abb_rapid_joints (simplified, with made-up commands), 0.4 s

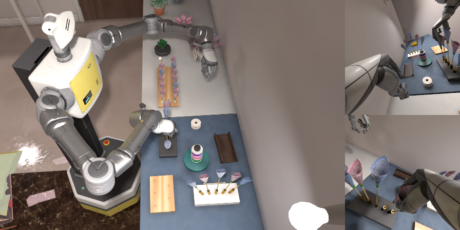R joints 78 53 -77 120 -127 58 -100, 518 -26 209, -7 22 -97, 95 32 0, 17, tips 15 30 135, 27 63 137, 7 63 136, -11 47 60. L joints 30 68 -17 98 109 -64 -26, 622 366 244, -4 -34 -94, -64 73 -24, 4, tips 17 -36 122, 18 -65 124, 7 -47 80, -11 -44 71. Torso joints 744. Base. Camera 811 -779 1397, -20 57 -79, 96 29 -3
T_ROB_R: MoveAbsJ [77.5,53.2,-77.4,120.3,-127.1,58.1,-99.8], v10, fine, tool0;
T_ROB_R: g_MoveTo 17.1;
T_ROB_R: Set_thumb [15.1,29.8,134.6];
T_ROB_R: Set_index [26.8,63.0,136.7];
T_ROB_R: Set_middle [7.3,63.2,136.0];
T_ROB_R: Set_ring [-10.7,46.6,60.4];
T_ROB_L: MoveAbsJ [29.8,67.9,-16.7,98.2,108.7,-64.4,-26.2], v10, fine, tool0;
T_ROB_L: g_MoveTo 4.3;
T_ROB_L: Set_thumb [17.2,-35.9,122.3];
T_ROB_L: Set_index [18.4,-65.5,124.1];
T_ROB_L: Set_middle [7.1,-47.3,79.9];
T_ROB_L: Set_ring [-11.1,-43.5,70.9];
Set_torso [743.7];
Set_base [0.0,0.0,0.0];

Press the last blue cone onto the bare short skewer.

T_ROB_R: MoveAbsJ [77.5,53.1,-77.4,120.3,-127.2,58.2,-99.7], v10, fine, tool0;
T_ROB_R: g_MoveTo 24.6;
T_ROB_R: Set_thumb [14.1,25.3,134.3];
T_ROB_R: Set_index [26.8,69.5,135.9];
T_ROB_R: Set_middle [7.3,69.7,135.3];
T_ROB_R: Set_ring [-10.6,46.7,60.4];
T_ROB_L: Set_thumb [17.0,-35.8,122.3];
T_ROB_L: Set_index [18.3,-65.2,124.0];
T_ROB_L: Set_middle [7.1,-47.5,80.1];
T_ROB_L: Set_ring [-11.1,-43.5,71.0];
